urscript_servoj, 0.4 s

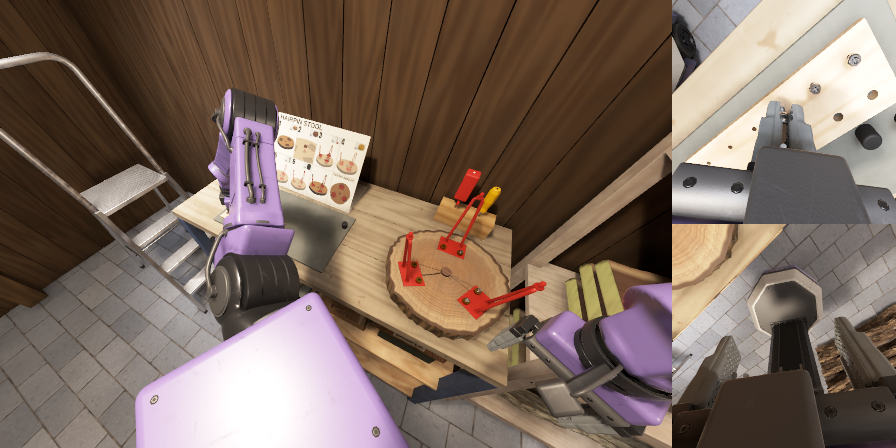R joints 139 27 65 119 104 87 -129, 356 -43 277, 0 0 -100, 0 -100 0, 94. L joints 141 53 -74 84 46 -48 66, 94 741 48, -7 3 -100, 35 94 0, 9. Torso joints 793. Base. Head 58 49. Camera 91 67 666, 35 56 -75, 85 -53 0
servoj([2.4296, 0.4742, 1.1424, 2.0786, 1.8178, 1.5174, -2.2538]) # right
rq_move(0) # right
servoj([2.4533, 0.9204, -1.2858, 1.4735, 0.8099, -0.8374, 1.1601]) # left
rq_move(230) # left
set_torso([0.793])
set_base([0.000, 0.000, 0.0000])
set_head([1.0132, 0.8541])

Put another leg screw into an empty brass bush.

servoj([2.4290, 0.4762, 1.1409, 2.0786, 1.8172, 1.5171, -2.2559]) # right
servoj([2.5139, 0.7156, -1.2848, 1.6670, 0.7823, -0.8236, 1.0535]) # left
rq_move(255) # left
set_base([0.000, 0.000, 0.0001])
